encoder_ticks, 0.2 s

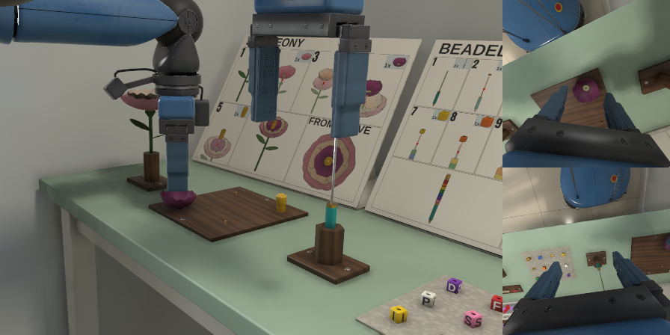R joints -15 -3 116 0 -113 15, 394 -133 191, 0 0 -100, 0 100 0, 94. L joints -8 4 84 0 -88 -28, 456 165 57, 0 0 -100, 59 81 0, 67. Torso joints 803. Base. Camera 25 -468 265, 65 72 -25, 74 -67 3
1880,2016,3370,2048,759,2216,94,1961,2093,3005,2049,1049,1726,67,803,0,0,2048

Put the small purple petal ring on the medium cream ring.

1880,2016,3369,2048,759,2216,94,1962,2097,2972,2049,1078,1725,67,803,0,0,2048
